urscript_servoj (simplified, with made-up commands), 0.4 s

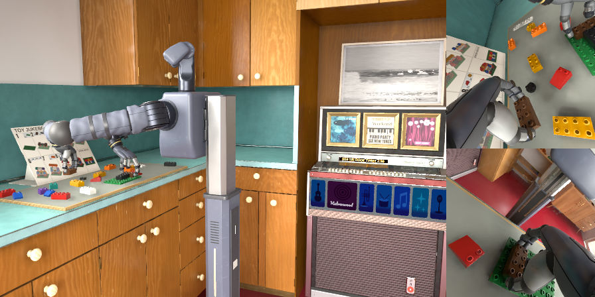R joints 79 18 -93 88 115 -96 -109, 400 -39 41, 0 0 -100, -100 0 0, 62, tips 15 6 124, 24 84 125, 7 84 125, -10 43 56, -22 41 51. L joints 77 41 -80 81 103 -60 -41, 595 144 77, 0 0 -100, -28 96 0, 58, tips 15 -8 125, 23 -81 125, 6 -81 125, -10 -42 57, -22 -42 51. Torso joints 745. Base. Camera -809 1490 413, 42 -90 -13, -91 -42 -1
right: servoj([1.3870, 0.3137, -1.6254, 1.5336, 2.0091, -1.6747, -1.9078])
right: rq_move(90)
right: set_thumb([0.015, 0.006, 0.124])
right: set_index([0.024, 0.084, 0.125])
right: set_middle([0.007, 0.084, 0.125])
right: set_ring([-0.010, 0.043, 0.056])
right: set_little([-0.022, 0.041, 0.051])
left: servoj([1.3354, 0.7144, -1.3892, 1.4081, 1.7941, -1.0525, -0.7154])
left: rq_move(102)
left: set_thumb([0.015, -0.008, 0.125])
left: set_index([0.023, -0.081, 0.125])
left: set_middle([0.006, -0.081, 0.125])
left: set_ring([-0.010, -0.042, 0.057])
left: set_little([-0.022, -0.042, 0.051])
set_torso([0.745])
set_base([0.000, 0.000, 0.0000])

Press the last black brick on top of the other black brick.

right: servoj([1.4353, 0.3992, -1.5797, 1.6099, 2.0513, -1.7437, -1.9053])
right: rq_move(24)
right: set_thumb([0.015, -0.004, 0.124])
right: set_index([0.024, 0.097, 0.125])
right: set_middle([0.007, 0.098, 0.125])
right: set_ring([-0.010, 0.042, 0.061])
right: set_little([-0.022, 0.040, 0.055])
left: servoj([1.3296, 0.6672, -1.3742, 1.4166, 1.9383, -1.2616, -1.1059])
left: rq_move(141)
left: set_thumb([0.016, -0.036, 0.120])
left: set_index([0.022, -0.067, 0.123])
left: set_middle([0.006, -0.067, 0.122])
left: set_ring([-0.011, -0.042, 0.056])
left: set_little([-0.021, -0.042, 0.051])
set_base([0.000, 0.000, 0.0002])
